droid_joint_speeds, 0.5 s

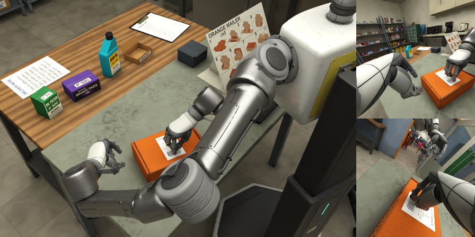R joints 51 -13 -97 88 20 -42 37, 238 400 103, 0 22 -97, -4 97 22, 0, tips 20 55 129, 26 59 136, 5 45 129, -11 55 131. L joints -60 67 20 85 -21 61 97, 218 615 213, 13 -54 -83, -95 18 -26, 17, tips 15 -27 134, 17 -74 135, 7 -47 80, -11 -44 71. Torso joints 852. Base. Camera -445 752 1087, 60 -32 -73, -48 -88 -1

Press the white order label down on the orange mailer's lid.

[-0.03, -0.01, -0.02, -0.05, -0.01, 0.04, -0.01, 1.00, -0.009, -0.033, 0.023, 0.006, 0.021, 0.013, 0.002, 0.011, 0.008, 0.000, 0.000, 0.000, 0.00, 0.00, 0.00, 0.00, 0.00, 0.00, 0.00, 0.83, 0.000, 0.000, 0.000, 0.000, 0.000, 0.000, 0.000, 0.000, 0.000, 0.000, 0.000, 0.000, 0.000, 0.000, 0.000, 0.000]
